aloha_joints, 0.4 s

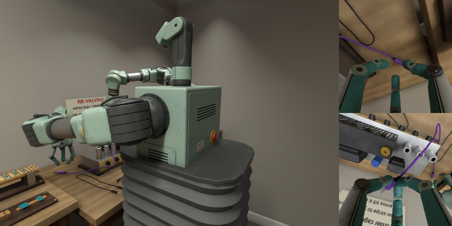R joints 114 28 -108 93 -111 95 136, 575 -152 261, 23 -5 -97, 22 98 0, 6, tips 0 -14 145, 7 7 143, -3 8 143. L joints 78 12 -78 56 -142 105 102, 651 97 80, 11 1 -99, -3 100 0, 32, tips 0 24 147, 21 -12 146, -21 -12 147. Torso joints 422. Base. Camera -267 516 482, 54 -82 -17, -83 -55 1
[1.369, 0.210, -1.367, 0.985, -2.484, 1.836, 1.779, 0.22, 0.000, 0.024, 0.147, 0.021, -0.012, 0.146, -0.021, -0.012, 0.147, 1.994, 0.496, -1.887, 1.623, -1.942, 1.654, 2.374, 0.04, 0.000, -0.014, 0.145, 0.007, 0.007, 0.143, -0.003, 0.008, 0.143, 0.422, 0.000, 0.000, 0.000]

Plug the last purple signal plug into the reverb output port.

[1.363, 0.156, -1.452, 0.929, -2.511, 1.703, 2.197, 0.22, 0.000, 0.024, 0.147, 0.021, -0.012, 0.146, -0.021, -0.012, 0.146, 1.995, 0.496, -1.887, 1.623, -1.941, 1.654, 2.373, 0.13, 0.000, 0.010, 0.130, -0.017, -0.009, 0.123, 0.018, -0.011, 0.122, 0.422, 0.000, 0.000, 0.000]
